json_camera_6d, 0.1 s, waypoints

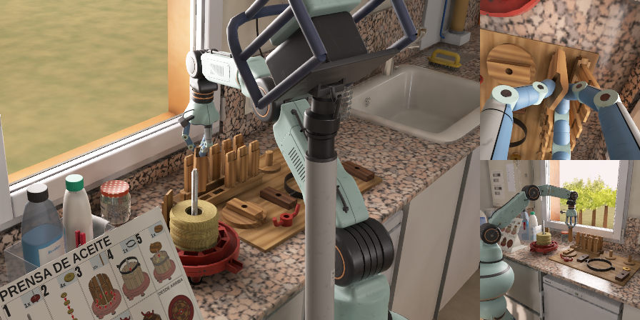R -111 -28 1936, -7 89 45, -49 -42 76, 3, tips 0 -14 145, 5 6 144, -5 6 144. Base. Camera 1060, 4 -89 -45
{"arm": {"position": [-0.111, -0.028, 1.936], "rotation": [-0.867, 0.168, -0.468, -0.493, -0.419, 0.763], "gripper": 0.003, "thumb": [0.000, -0.014, 0.145], "index": [0.005, 0.006, 0.144], "middle": [-0.005, 0.006, 0.144]}, "base": [0.000, 0.000, 0.000]}

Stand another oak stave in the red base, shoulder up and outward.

{"arm": {"position": [-0.140, -0.016, 1.903], "rotation": [-0.957, 0.049, -0.286, -0.278, -0.439, 0.855], "gripper": 0.030, "thumb": [0.000, 0.014, 0.127], "index": [-0.024, -0.014, 0.115], "middle": [0.024, -0.014, 0.115]}, "base": [0.000, 0.000, 0.000]}
